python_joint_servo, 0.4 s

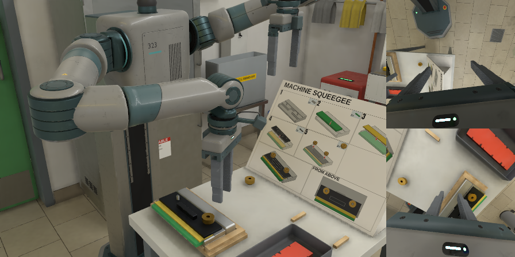R joints 87 46 -90 116 -93 89 55, 540 -223 80, 0 0 -100, 25 -97 0, 44. L joints 118 46 -91 124 -64 95 -101, 452 204 296, 0 0 -100, 0 100 0, 128. Torso joints 729. Base. Camera 1005 -836 579, -62 68 -39, 75 67 -2
right.servo_j([1.525, 0.811, -1.578, 2.029, -1.621, 1.548, 0.965])
right.gripper.move(0.044)
left.servo_j([2.053, 0.807, -1.585, 2.166, -1.109, 1.658, -1.764])
left.gripper.move(0.128)
torso.move(0.729)
base.move(0.000, 0.000, 0.000)

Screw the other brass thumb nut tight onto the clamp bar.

right.servo_j([1.525, 0.644, -1.579, 2.062, -1.626, 1.559, 0.425])
